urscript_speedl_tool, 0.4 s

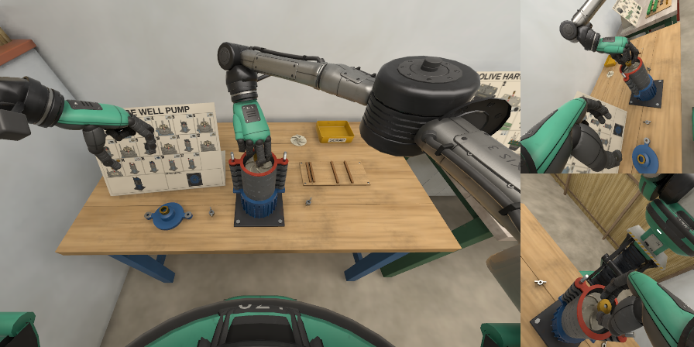R -4 366 354, -1 100 1, 31 1 -95, 21, tips 17 30 124, 24 65 125, 7 66 125, -10 43 56, -22 42 51. L -271 301 291, 0 100 -1, -70 -1 -71, 56, tips 15 -11 124, 24 -82 125, 6 -82 126, -10 -40 66, -21 -39 59. Base. Head 0 49. Camera 621, 0 78 62, 100 0 0

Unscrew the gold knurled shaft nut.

speedl(in_tool([0.000, 0.000, 0.000, 0.00, 0.00, 0.00]), a=5) # right
rq_move(181) # right
set_thumb([0.000, -0.020, 0.002]) # right
set_index([0.002, 0.014, 0.001]) # right
set_middle([0.000, 0.014, 0.001]) # right
set_ring([0.000, 0.000, 0.000]) # right
set_little([0.000, 0.000, 0.000]) # right
speedl(in_tool([0.000, -0.001, 0.000, 0.00, 0.00, 0.00]), a=5) # left
rq_move(103) # left
set_thumb([0.000, 0.000, 0.000]) # left
set_index([0.000, 0.000, 0.000]) # left
set_middle([0.000, 0.000, 0.000]) # left
set_ring([0.000, 0.000, 0.000]) # left
set_little([0.000, 0.000, 0.000]) # left
set_base([0.000, 0.000, 0.000])
set_head([0.00, 0.00])
